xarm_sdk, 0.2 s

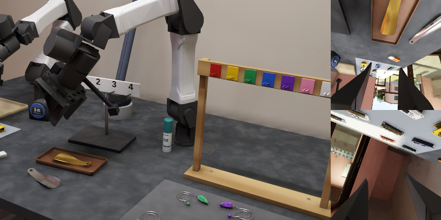R 354 -295 131, 92 5 -40, -26 82 -50, 75. L 367 101 121, 16 -57 -80, 98 21 4, 55. Camera 1072 815 508, -81 -47 -34, -52 85 5
right.set_servo_cartesian([353.7, -295.0, 131.0, -128.2, 50.2, -118.1])
right.set_gripper_position(850)
left.set_servo_cartesian([367.2, 101.2, 121.1, 176.8, 36.5, 100.4])
left.set_gripper_position(624)

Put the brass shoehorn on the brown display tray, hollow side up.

left.set_servo_cartesian([367.3, 101.9, 122.8, 176.8, 36.5, 100.4])
